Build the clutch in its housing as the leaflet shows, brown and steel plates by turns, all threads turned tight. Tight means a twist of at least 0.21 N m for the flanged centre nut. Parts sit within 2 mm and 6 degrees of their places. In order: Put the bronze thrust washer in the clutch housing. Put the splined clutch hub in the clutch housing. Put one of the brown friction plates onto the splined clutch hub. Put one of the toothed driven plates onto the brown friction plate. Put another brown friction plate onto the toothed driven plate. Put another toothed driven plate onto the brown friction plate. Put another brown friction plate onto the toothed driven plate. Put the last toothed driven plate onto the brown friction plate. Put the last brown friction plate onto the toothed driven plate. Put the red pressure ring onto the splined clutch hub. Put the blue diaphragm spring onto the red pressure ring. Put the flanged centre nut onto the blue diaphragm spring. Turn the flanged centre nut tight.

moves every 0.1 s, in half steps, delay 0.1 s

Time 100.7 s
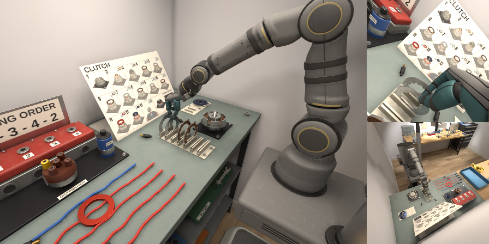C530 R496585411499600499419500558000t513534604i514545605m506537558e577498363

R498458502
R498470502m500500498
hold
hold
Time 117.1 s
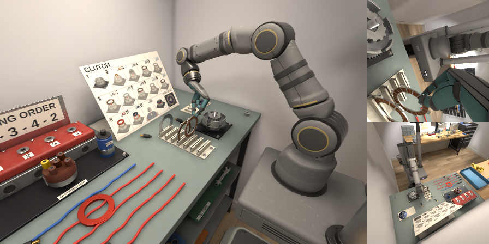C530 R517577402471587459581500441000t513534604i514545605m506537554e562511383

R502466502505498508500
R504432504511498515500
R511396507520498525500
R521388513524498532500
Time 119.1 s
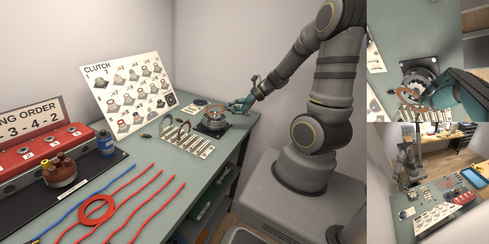C530 R552583429402516507516599493000t513534604i514545605m506537554e590496367

hold
hold
hold
hold
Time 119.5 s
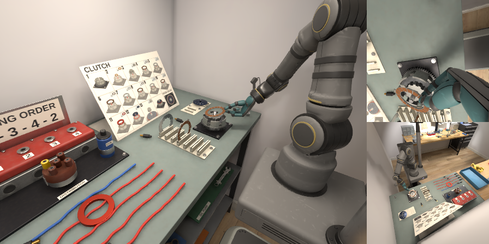C530 R552585428401516506515599493000t513534604i514545605m506537554e590497369

hold
R496498502
hold
R498500500
R500500500
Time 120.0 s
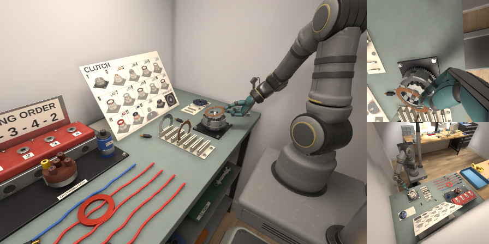C530 R552585429401516506516599493000t513534604i514545605m506537554e589497369

hold
hold
R502512500501504508500
R504522500499506514500
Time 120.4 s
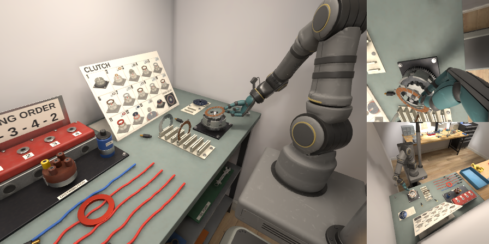C530 R552585429401516506515599494000t513534604i514545605m506537554e590497369

R504522500
hold
hold
hold
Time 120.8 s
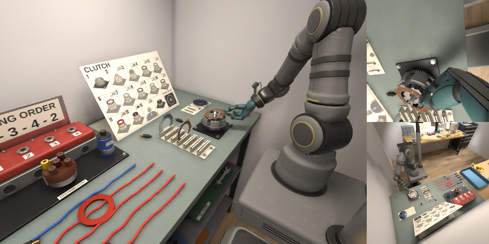C530 R553588428401510509509599493000t513534604i514545605m506537554e589498372

R498498500500500502500
hold
R498502500500500502500
R500506502500500502500
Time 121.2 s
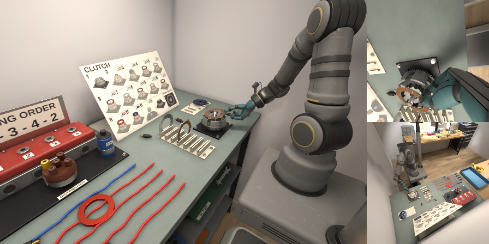C530 R553588428401509509508599493000t513534604i514545605m506537554e589498373

R500508502
R500508502500500502500
R498508500500500502500
R500508500500500504500
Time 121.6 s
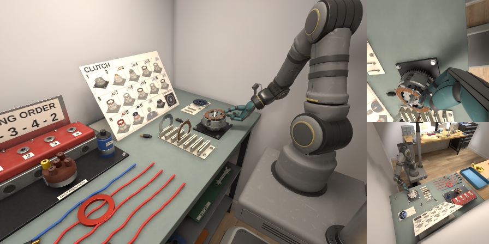C530 R553590428401508509507599493000t513534604i514545605m506537554e589499374

R500510500
R500510500500500504500
R500512500
R500510500500500504500
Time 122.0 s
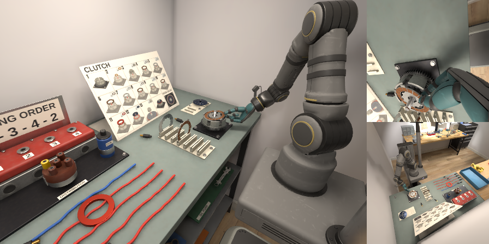C530 R553591428401506509505600493000t513534604i514545605m506537554e589500376

R500508500
hold
hold
hold
